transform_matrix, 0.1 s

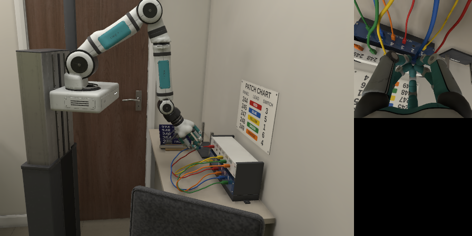R 574 91 168, 63 14 -76, 25 90 37, 10, tips 0 -18 145, 17 2 143, 6 8 141, -7 8 141, -8 -5 140. Base. Camera 500 -1167 651, -2 96 -27, 100 4 5
matrix: -0.735 0.246 0.632 0.574 0.421 0.896 0.141 0.091 -0.531 0.370 -0.762 0.168; gripper: 0.010; thumb: 0.000 -0.018 0.145; index: 0.017 0.002 0.143; middle: 0.006 0.008 0.141; ring: -0.007 0.008 0.141; little: -0.008 -0.005 0.140
base: 0.000 0.000 0.000

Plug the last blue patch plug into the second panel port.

matrix: -0.711 0.293 0.639 0.613 0.449 0.888 0.093 0.106 -0.540 0.354 -0.764 0.164; gripper: 0.000; thumb: 0.000 -0.011 0.141; index: 0.005 -0.002 0.138; middle: 0.004 0.006 0.139; ring: -0.004 0.006 0.139; little: -0.006 -0.002 0.139
